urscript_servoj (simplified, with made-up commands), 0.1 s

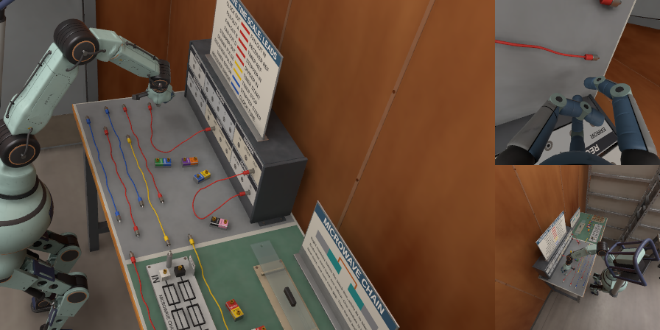R joints -15 18 103 36 38 -78, 485 241 80, 17 46 -87, 36 80 49, 31, tips 0 29 103, 18 10 147, -18 10 146. Torso joints 218. Base. Camera -18 -1400 1418, 36 64 -68, 92 -36 16
servoj([-0.2702, 0.3143, 1.7939, 0.6311, 0.6579, -1.3652])
rq_move(199)
set_thumb([0.000, 0.029, 0.103])
set_index([0.018, 0.010, 0.147])
set_middle([-0.018, 0.010, 0.146])
set_torso([0.218])
set_base([0.000, 0.000, 0.0000])

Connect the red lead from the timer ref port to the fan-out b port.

servoj([-0.2949, 0.3632, 1.7867, 0.7484, 0.6810, -1.5943])
rq_move(200)
set_index([0.019, 0.010, 0.146])
